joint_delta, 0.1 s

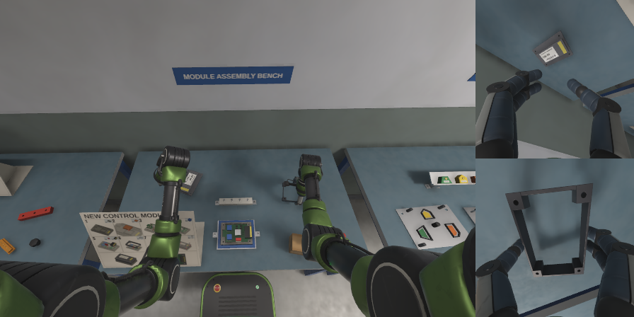R joints 11 17 67 -2 -112 -3, 529 -312 56, 20 -4 -98, 97 -14 20, 89, tips 0 -53 146, 12 52 147, -12 52 147. L joints -4 5 109 -38 -112 -62, 534 260 229, 39 3 -92, -49 86 -18, 39, tips 0 28 145, 12 -28 146, -12 -28 146. Torso joints 823. Base. Camera 107 -3 968, 58 -1 -82, -2 -100 0

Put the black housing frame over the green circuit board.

R433420634407491366485t500517500i500485500m500485500 L500501498500501501501t500501500i500500500m500500500 B500500500
